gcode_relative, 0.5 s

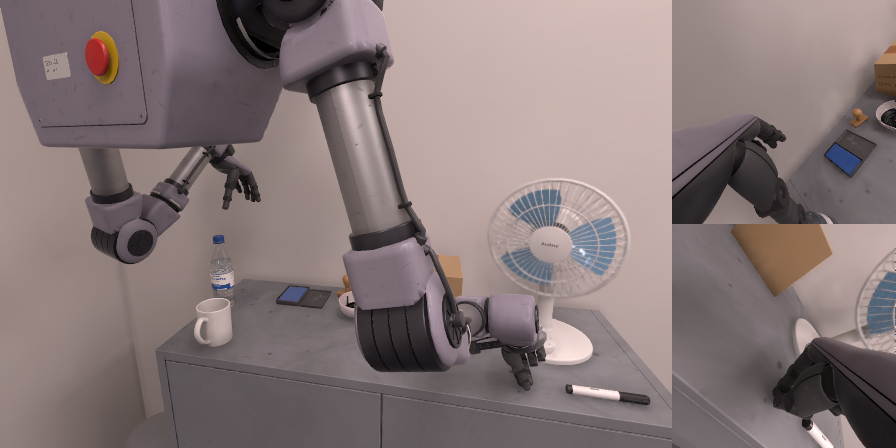R 423 -438 18, 9 -33 -94, 97 25 0, 0, tips 14 40 125, 21 50 125, 5 50 125, -11 40 64, -27 38 57. L 450 300 317, 0 0 -100, -100 0 0, 96, tips 15 12 123, 26 -105 124, 5 -106 125, -16 -106 122, -40 -102 103. Base. Camera -323 -440 516, 84 48 -25, 49 -87 -2

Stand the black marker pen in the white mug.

T1 G91 G1 X3.5 Y-12.3 Z25.2
T1 M100 (thumb) -1.0 -4.4 0.1
T1 M100 (index) 0.5 5.1 0.7
T1 M100 (middle) 0.0 2.2 0.2
T1 M100 (ring) 0.1 -0.1 1.0
T1 M100 (little) 0.1 -0.3 1.3
